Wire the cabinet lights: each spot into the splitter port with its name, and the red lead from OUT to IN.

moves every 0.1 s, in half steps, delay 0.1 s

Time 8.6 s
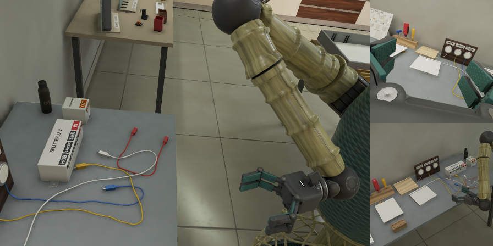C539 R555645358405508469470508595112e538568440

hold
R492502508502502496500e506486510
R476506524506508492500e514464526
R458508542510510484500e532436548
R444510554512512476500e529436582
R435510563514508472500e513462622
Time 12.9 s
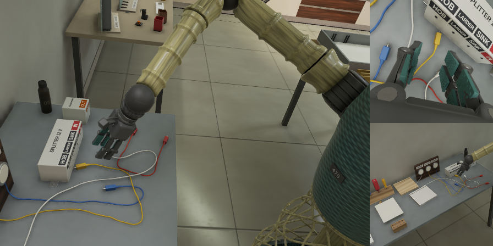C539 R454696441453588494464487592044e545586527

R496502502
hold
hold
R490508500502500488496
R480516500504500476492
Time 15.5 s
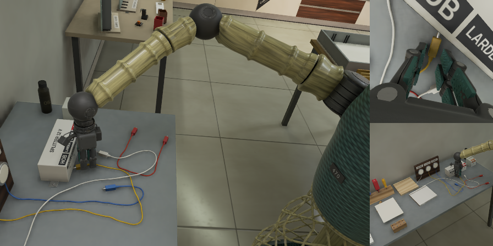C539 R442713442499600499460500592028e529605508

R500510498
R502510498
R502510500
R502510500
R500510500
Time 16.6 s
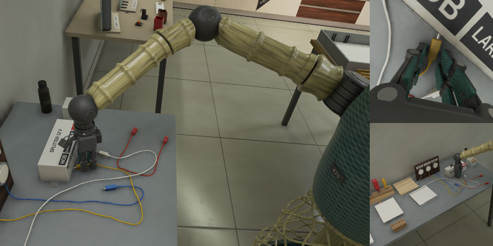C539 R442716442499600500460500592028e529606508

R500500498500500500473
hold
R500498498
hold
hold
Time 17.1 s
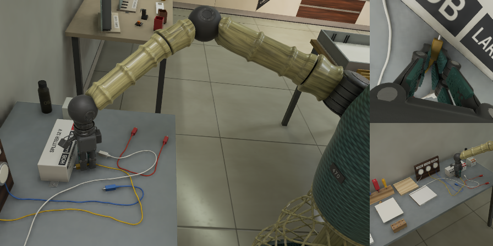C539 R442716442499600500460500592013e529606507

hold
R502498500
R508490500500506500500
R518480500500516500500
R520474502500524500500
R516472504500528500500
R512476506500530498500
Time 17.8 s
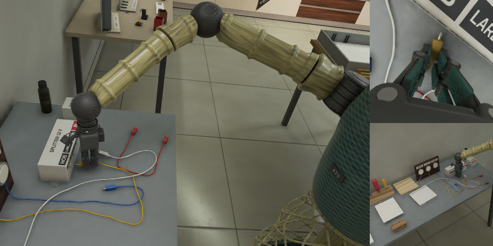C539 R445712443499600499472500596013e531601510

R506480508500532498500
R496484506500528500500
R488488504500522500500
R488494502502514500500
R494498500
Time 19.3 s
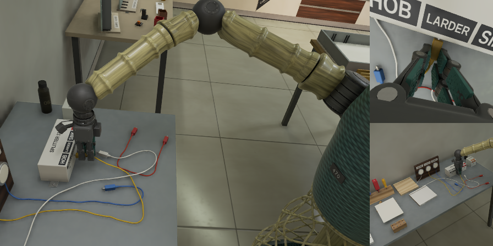C539 R441707445500600499498501600013e531600508

hold
R490498500
R486498500
R486498500
hold
hold
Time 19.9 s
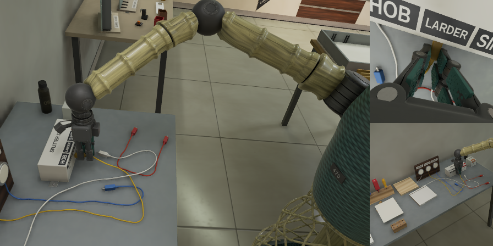C539 R440707445501600499498501600013e530601507

hold
R488500500
R486500500
hold
R488498500
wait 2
R494498500
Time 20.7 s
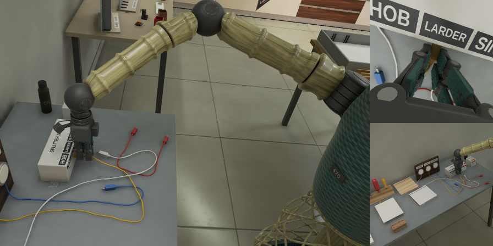C539 R440707445501600499498501600013e530601507

R498498500500498502523
R500498500
R502498500500500502500
hold
hold
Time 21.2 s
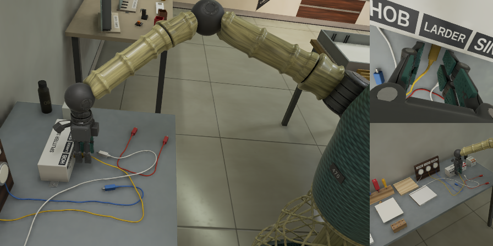C539 R440707445499600499497501600036e530600508

hold
hold
R504482500500502502500
R510466500500504508500
R524458506500510516500
R540466514498514522503
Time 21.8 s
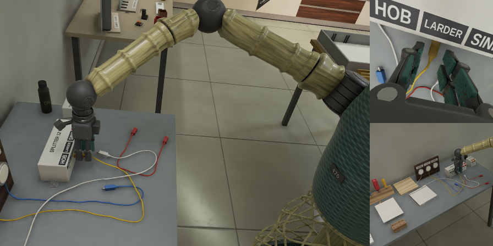C539 R441703445495600499500501600037e534595512

R550484520498516524500
R554500522498516526500
R554506522496518528500
R556506522494518526504
R556504522494516526500
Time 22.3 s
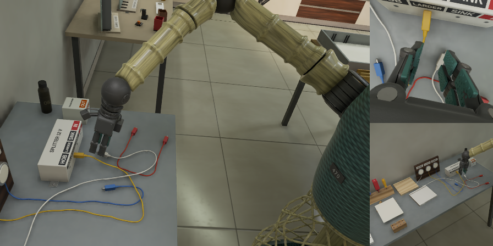C539 R454700450471596498514506599042e545583526

R554506522494516526500
R546506518494514522500
R534504512494510516500
R518502506
R506500502500502502500
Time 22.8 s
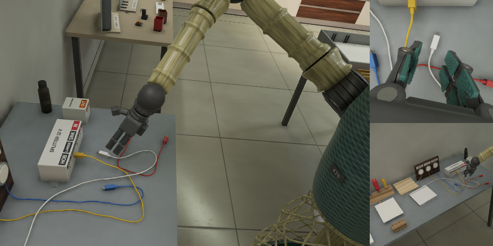C539 R466702455453588497524516596044e552580534

hold
hold
R490506500500500486497
R480512500502500474494
R474516498502500466500
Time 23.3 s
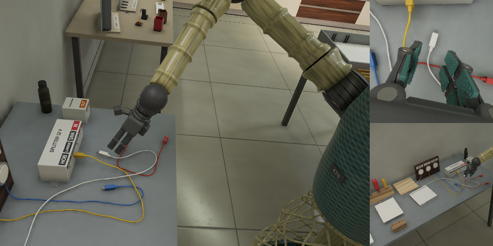C539 R465703456459591498525514596037e550580531

R476516498502500464496
R476514500500500464500
R474516500500500466497
R476526500500498468500
R480536498500498472500
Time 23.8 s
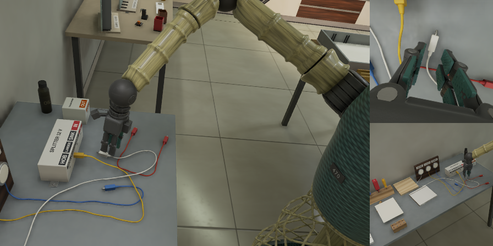C539 R458707456489599499528504596030e541589523

R490538498500500484500
R498534498
R500518500
hold
hold
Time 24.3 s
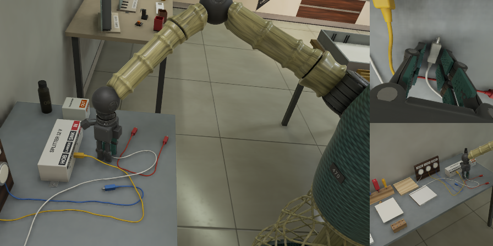C539 R456715456499600499528501596030e537595520

R502500498
hold
hold
R500498500500500500470
hold
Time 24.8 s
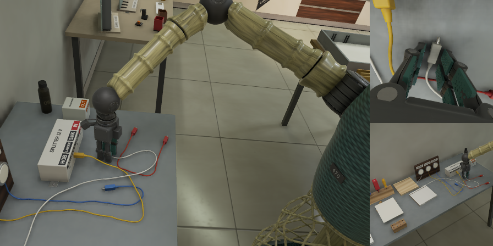C539 R456715456499600499528501596028e537595520

hold
hold
hold
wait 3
R500486498
R500466498502498502500
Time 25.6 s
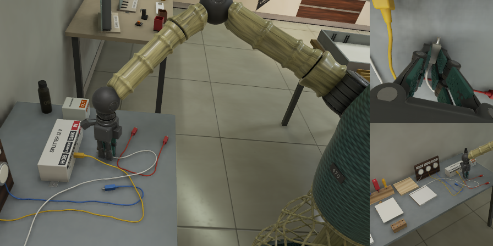C539 R456714456499600499528501596013e537595520

R500442494502494506500
R498424488500490510500
R492426470500486516500
R484450444502480522500
R477476424504476526500
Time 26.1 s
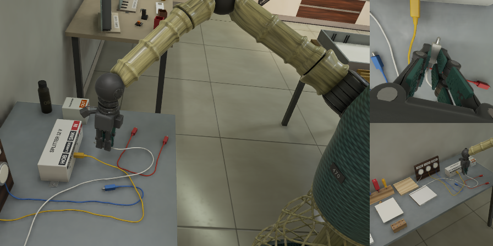C539 R454698449487599499516503599013e541585520

R473492412504476526500
R475504420504478516500
R477520438504482498500
R476532460502488482500
R482538484502494470500
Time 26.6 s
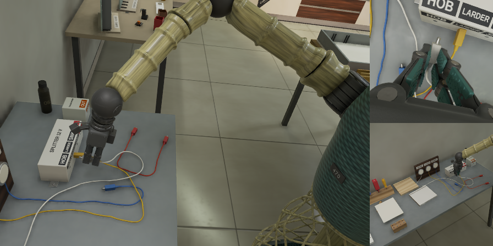C539 R447701431482598500498500600013e534587505

R482532496500498470500
R476524498498500478500
R478516498500500486500
R490508498
hold
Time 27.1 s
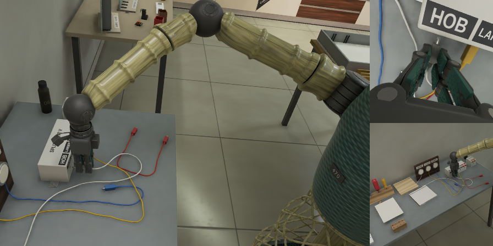C539 R442707431500600500497500600013e528599498

hold
hold
R496498500
R492498502498502502500
R490496502
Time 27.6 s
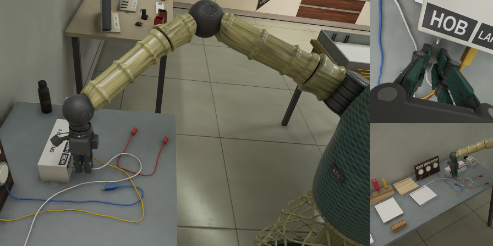C539 R441707431500600500498500600013e528599498

R490498500
R490500498
R490500498
R490498500
hold
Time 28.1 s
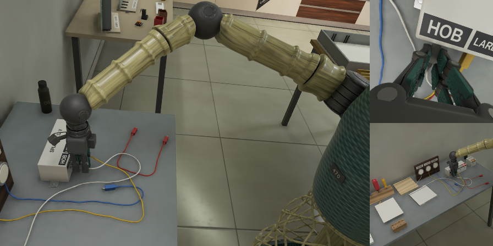C539 R440707431500600499498501600013e527600497

hold
R490498502
R484498502
R480498502
R480500502
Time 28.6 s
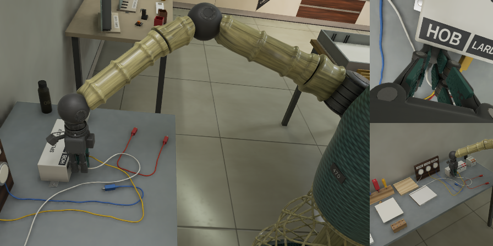C539 R438707431501600499498501600013e527601496

R484500502
hold
hold
R492498502
R496498502502500504523
R498498502
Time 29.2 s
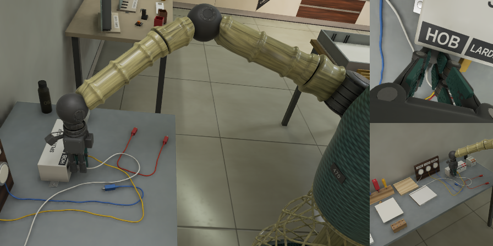C539 R438707431500600499498501600013e527601496

hold
hold
hold
hold
R506480498498500502500
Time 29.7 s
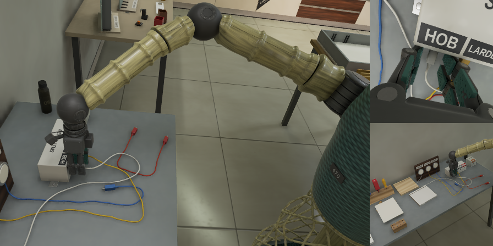C539 R438707431499600500498500600037e527600496

R514464498498496506500
R536458494498492516500
R560468491496488524503
R580484485494486528500
R590502485496486528500
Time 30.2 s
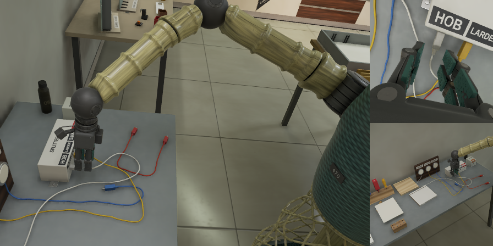C539 R447699429486599497491502600040e534588508

R592508483496486528500
R592508481498486528504
R588508483498488526500
R580506485498488524500
R560504489498490518500
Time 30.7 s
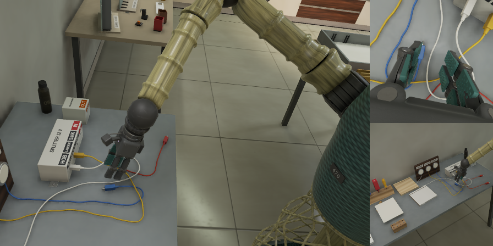C539 R471701424461592490478501598044e543575513

R542504492500494512500
R520502496500498506500
hold
R500500498
hold
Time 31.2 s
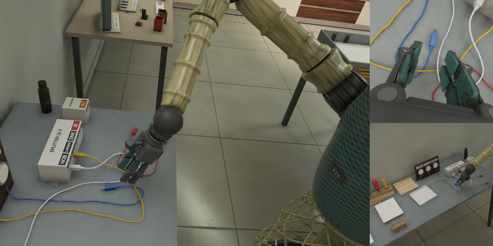C539 R479701423455588488474500597044e544574515

hold
hold
R490506498504500488496
R480512496508500476490
R474514494510498468500
R474514492508498466494
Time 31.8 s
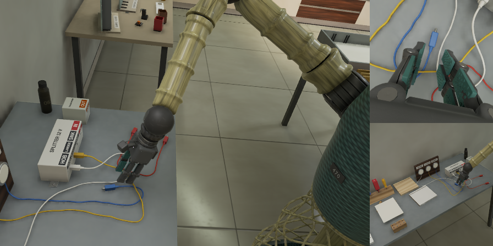C539 R475704422468594492474499596034e541574508

R474514494508500466500
R474518494508500466496
R476526492508498468500
R480534494506498474500
R490538496504500484500
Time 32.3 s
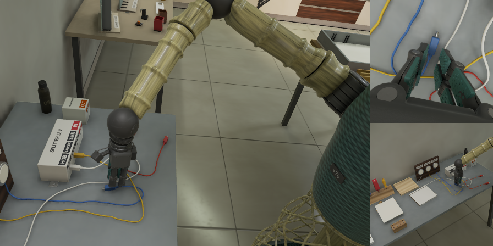C539 R469710421497600499473500596023e532587501

R496534498
R500520500
hold
hold
R500500500500500500477
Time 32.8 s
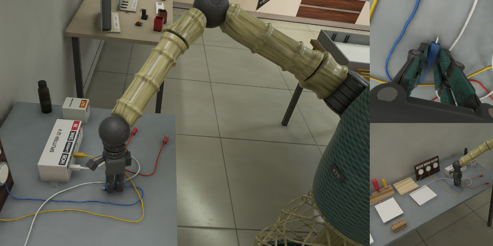C539 R468715421499600500473500596023e531590499

hold
hold
hold
hold
hold
hold
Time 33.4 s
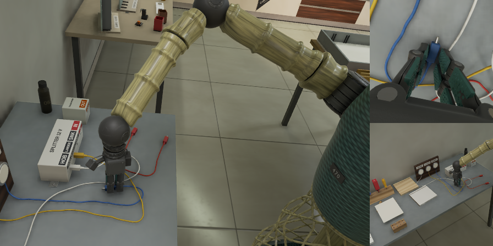C539 R468715421499600500473500596014e531590499

hold
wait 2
R502496500
R502478500500502504500
R500456502500504506500
R494436512500506512500
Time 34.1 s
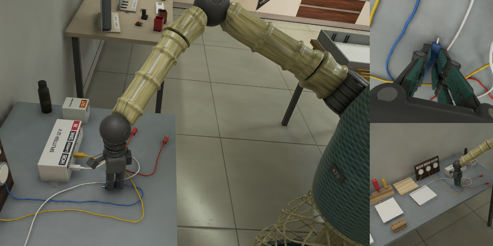C539 R468710421497600500474499597013e532587501

R484432528498508518500
R470450554498512524500
R457478580498514528500
R449494590496516530500
R449496592496516528500
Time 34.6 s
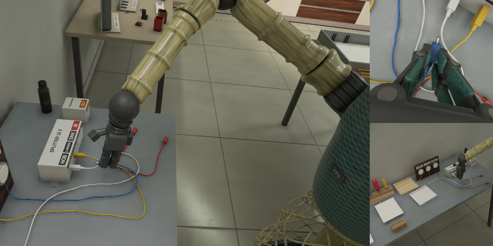C539 R459700437475597499486498599013e541578512

R449496590494514528500
R451496586494512524500
R459504570496512508500
R466510550500508490500
R476516526502504474500
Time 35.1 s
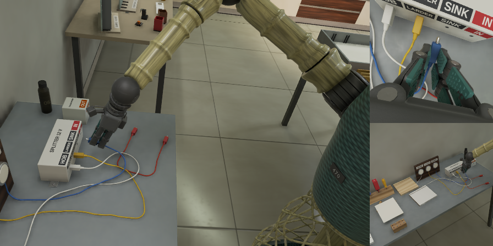C539 R447701457465593498497501600013e545580523

R486518510502502466500
R490516500500500464500
R488514498500500466500
R482514498500500472500
R480512498500500478500
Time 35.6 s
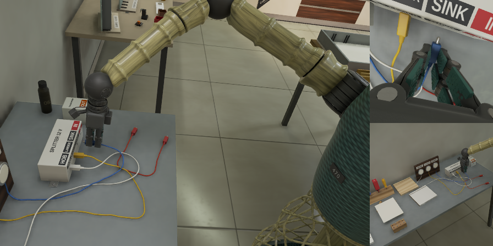C539 R443705459494600499498500600013e537592517

R488508498500500488500
R496502498
hold
hold
hold
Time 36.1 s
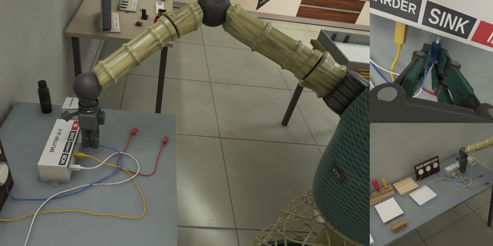C539 R442706459499600499498501600013e535595514

R496498500
R492498500
R492498498
R492500498
R490498498
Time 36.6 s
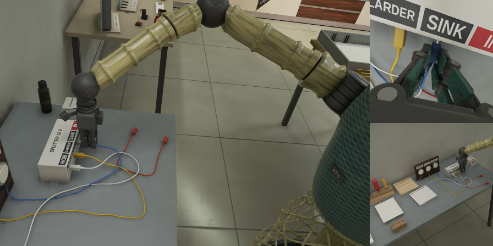C539 R440706459500600500498500600013e534596513

R488498498
hold
hold
hold
R492498500
R486498500
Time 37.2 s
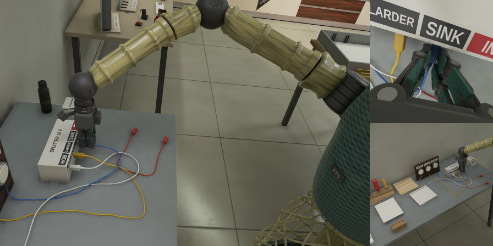C539 R439706459500600499498501600013e533597512

R482498500
R480498500
hold
R486500500
R486500500502500504500
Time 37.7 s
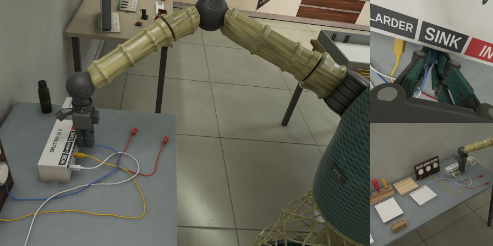C539 R437706458501600499498501600013e532598511

hold
hold
R492498500
R496498500500500504523
R498498500
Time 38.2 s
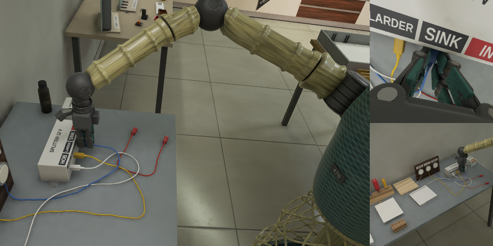C539 R437706458501600500498500600014e532597511

hold
hold
hold
hold
R506478500500516504500
